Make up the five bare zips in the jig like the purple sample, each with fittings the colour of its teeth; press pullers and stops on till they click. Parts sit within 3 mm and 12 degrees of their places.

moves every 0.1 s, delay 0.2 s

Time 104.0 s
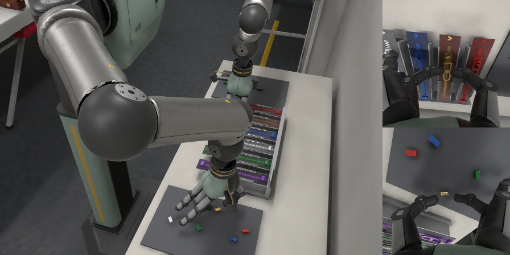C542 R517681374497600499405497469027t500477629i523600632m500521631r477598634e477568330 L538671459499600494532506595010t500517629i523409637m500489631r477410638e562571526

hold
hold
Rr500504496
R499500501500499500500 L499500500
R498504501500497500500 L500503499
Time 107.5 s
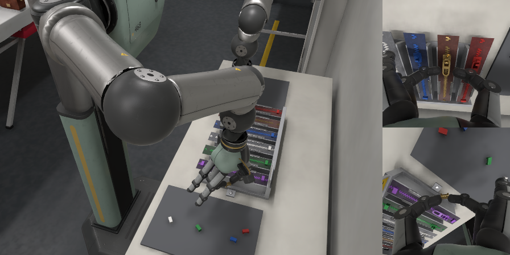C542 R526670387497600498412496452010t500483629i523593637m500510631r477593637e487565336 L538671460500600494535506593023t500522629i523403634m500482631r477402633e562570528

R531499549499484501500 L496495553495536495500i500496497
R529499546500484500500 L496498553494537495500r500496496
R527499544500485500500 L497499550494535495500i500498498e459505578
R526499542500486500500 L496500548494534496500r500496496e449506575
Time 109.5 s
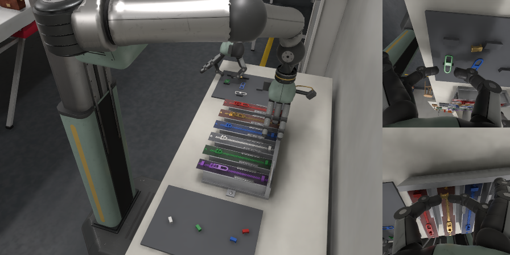C542 R568673451497600492470491405010t500483629i523591638m500510631r477593637e525568407 L536681523486594470594503467027t500523629i523398629m500479631r477402633e511576599

hold
Lr500496496
hold
hold
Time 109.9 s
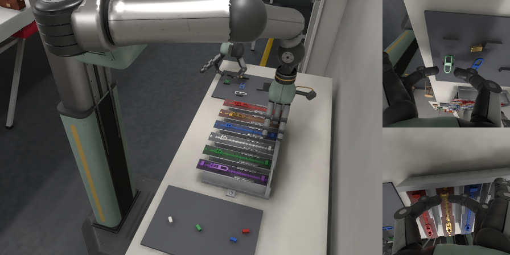C542 R568673451497600492469492405010t500483629i523591638m500510631r477593637e525568406 L536681523486594470594503466027t500523629i523398629m500479631r477402633e511576599

R498502498 L499503501
R498505497499500501500 L500508502501499499500t500498500m500502499
R499506497 L500509501t500495500m500506499
R499504499 L500508500m500505500
R499502500 L499506500t500496500m500505500
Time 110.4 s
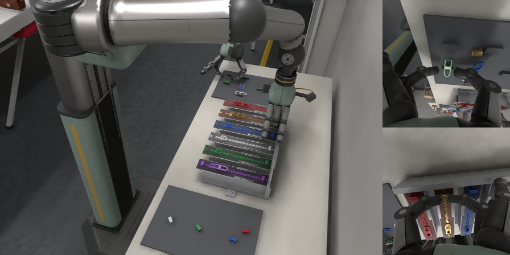C542 R568675450496600491470490405010t500483629i523591638m500510631r477593637e525569407 L537683524487595471594503467025t500522629i523398629m500480631r477402633e512576599

R499501501 L498503499t500497500m500505500
Lt500497500m500505500
R499500500 Lt500497500m500505500
R498501500 Lt500496500m500505500
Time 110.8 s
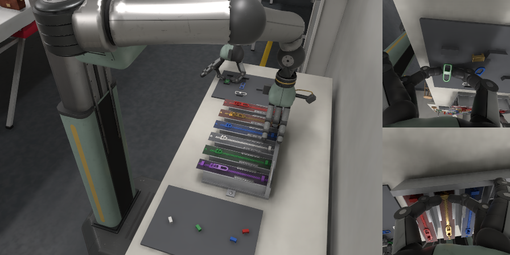C542 R568676450496600491470490405010t500483629i523591638m500511631r477593637e525570408 L537686524487595471594503467013t500518629i523398629m500487631r477402633e513576598

R498502499 Lt500500499i500501501m500502498r500496496
R498503499 Lt500499499i500505504m500503498r500498498
R498503499 Li500506505r500499500
R498503499 Lt500497499i500506505m500504499r500501500
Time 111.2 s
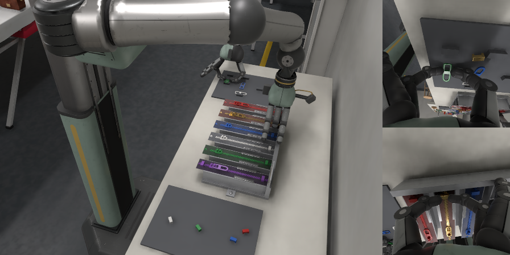C542 R568676450496600491470490405010t500483628i523592637m500511631r477593637e525570408 L537685524487595471594503467011t500517629i523398630m500488631r477402633e513576598

Li500506505
Lr500503502
Li500502502r500505503
hold
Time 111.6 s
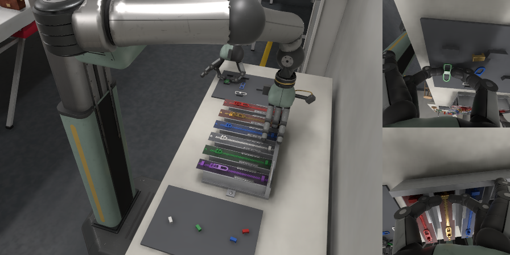C542 R568677450496599490470490405010t500483628i523592637m500511631r477593637e525571408 L537685524487595471594503467011t500517629i523405636m500489630r477404634e513576598

R499501499t500501500i500499500m500499500r500501499 L499496500i500498498r500503503
R499500499t500499500i500500501m500501500r500501500 L499492499
Ri500500501 L499486498
R498498499t500498500i500499500m500501500r500501499 L499479495501499500500r500498498
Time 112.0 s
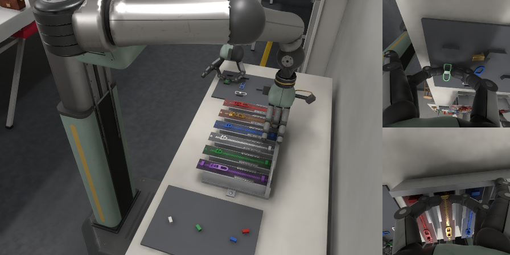C542 R568677450496599490470490405010t500483628i523592637m500511631r477593638e525571408 L537684524487595471594503467010t500517629i523407637m500489631r477407637e513576598

R498494499t500498500m500502500 L497472485502494500500
R498489498t500496500m500504500 L495468472503489500500
R497483497501501500500t500493500i500504496m500509500r500503498 L493475458504483500500r500501501
R496478492501504500500t500495500i500507494r500506495 L493485447505478499500
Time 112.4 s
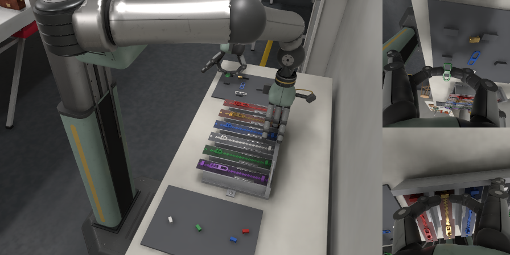C542 R568675450496599491470490405014t500482628i523589640m500513631r477593637e525570408 L536675520489595471596504473010t500517629i523409639m500489631r477407637e511575599

R491477479500510500500t500498500i500509494r500507495 L492493442505476500500
R485478466500516500500t500500501r500505496e494477463 L492497442505476500500r500500499
R479484455501521499500i500513489e490478451 L492499442505475501500r500498498e565501427
R475491448501525499500i500510492r500503497 L492499442505475501500r500499499
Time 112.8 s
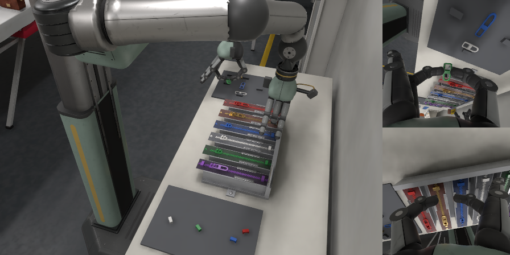C542 R565666444496600491460490409026t500477628i523592638m500521631r477598633e525565401 L534669497497597476600504506010t500517629i523409639m500489631r477408638e531573586

R473497444501527500500i500508493r500502498 L491499440505475501500r500502501
R474499444501527500500i500504496 L491498440504475502500
R474500444501527500500 L491499441504474502500
R473499444501528499500 L492499441504474502500e510498416
